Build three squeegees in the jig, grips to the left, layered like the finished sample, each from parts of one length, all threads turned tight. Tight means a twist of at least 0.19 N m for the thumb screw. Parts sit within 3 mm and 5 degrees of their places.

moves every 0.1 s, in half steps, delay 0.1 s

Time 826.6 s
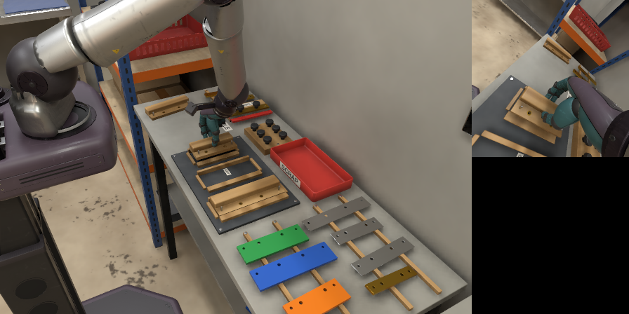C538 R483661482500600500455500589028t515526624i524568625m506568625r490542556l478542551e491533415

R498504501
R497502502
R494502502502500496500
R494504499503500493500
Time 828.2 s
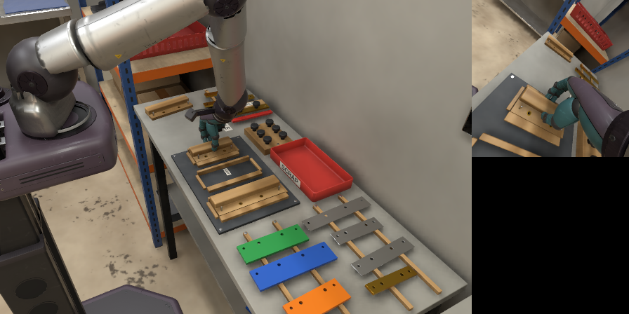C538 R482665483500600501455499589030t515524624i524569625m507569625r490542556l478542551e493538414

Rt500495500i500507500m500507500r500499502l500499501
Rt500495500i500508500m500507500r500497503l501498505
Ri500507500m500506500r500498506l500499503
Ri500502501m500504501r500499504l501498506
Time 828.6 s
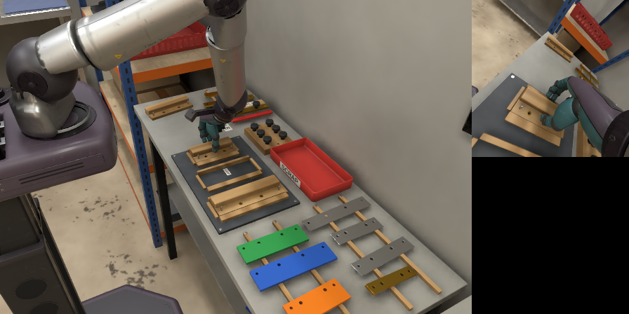C538 R482665483500600500455499589041t515519624i524576625m506575625r490540558l478541554e493538414

Ri500498501m500501501r500500503
Ri500497500m500499500r500500502
Rm500498500r500500502l500500502
Rm500498500r500500502
Rr500500502
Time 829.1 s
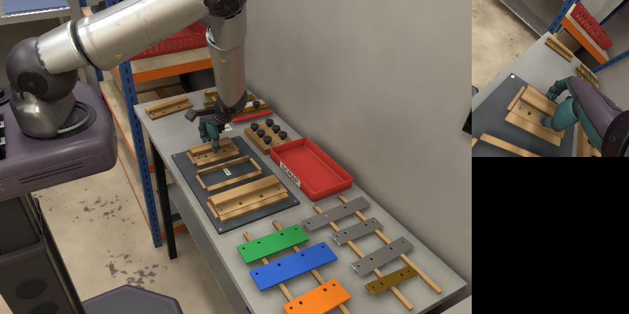C538 R482665483500600500455500589043t515518624i524575625m507576625r490540563l479539559e493538414

Rr500500502
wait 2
R494476506t500499500i500502500m500502500
R486456519
R468448547500498500500
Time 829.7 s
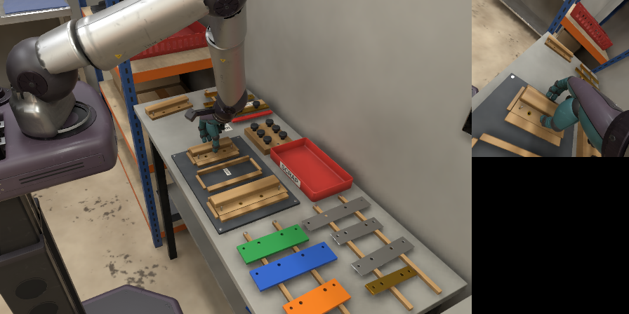C538 R482664483500600500455500589043t515518624i524575625m507576625r490540566l478539559e493537414

R450456573500496500500e473464565
R437472594500494500500e476480587
R431486602500492500500
R430494605500492500500
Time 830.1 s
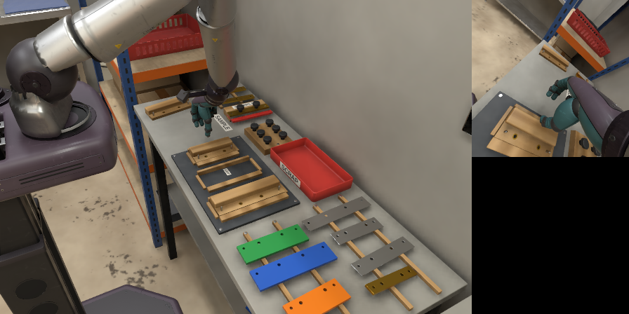C538 R475656494500600500454500589045t515517624i524577625m507577626r490540566l478539559e488530424

R430498605500492500500
R430498605500492500500
R430498605502492499500
R429498603502492499500
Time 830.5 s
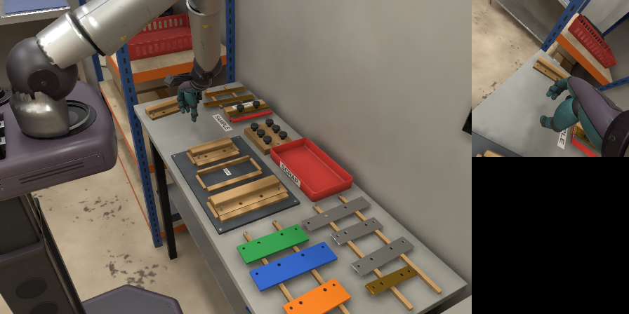C538 R463656513499600499449500586045t515517624i524577625m507577626r490540566l478539559e484531442

R429498603500492500500
R429500603500492500500e435512597
R431502602500492500500e431514592
R439510590e439524583
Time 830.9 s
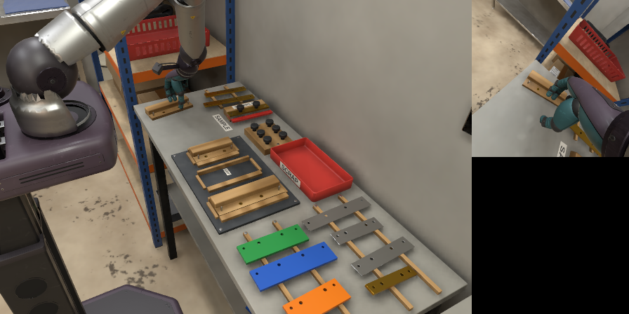C538 R450656533499600499445500583045t515517624i524577625m507577626r490540566l478539559e474533459

R449520576502496499500e451532568
R464530552
R479534530
R490524511
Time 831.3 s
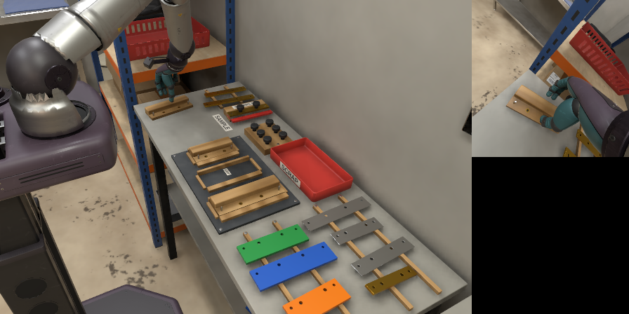C538 R441659547500600499442501582045t515517624i524577625m507577626r490540566l478539559e465538472

R497512502
hold
hold
hold
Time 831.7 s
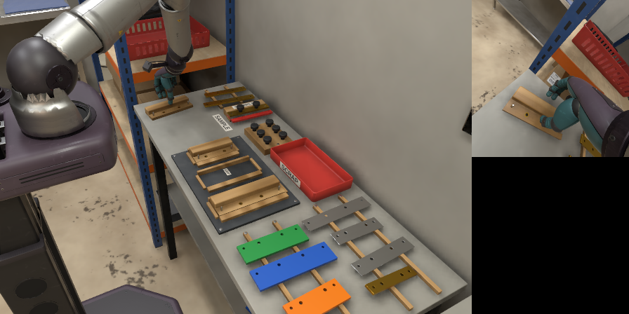C538 R440663549500600500442500582045t515517624i524577625m507577626r490540566l478539559e465542474

R501504497
R501512497
R501516497
R501516497t500505500i500496500m500495500
R499512498
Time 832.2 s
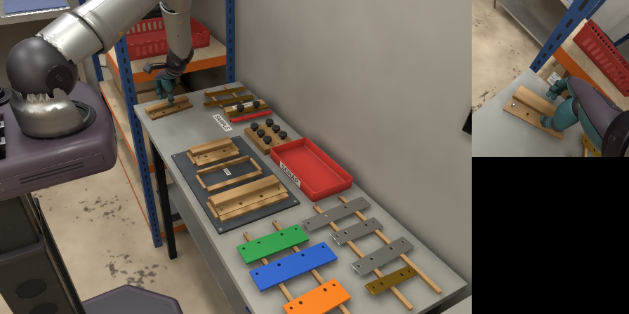C538 R440665549500600500442500582045t515517624i524577625m507577626r490540566l478539559e465543474

R499508498502500499500t500505500i500496500m500495500
Rt500504500i500496500m500494500
Rt500504500i500496500m500494500
Rt500504500i500496500m500494500
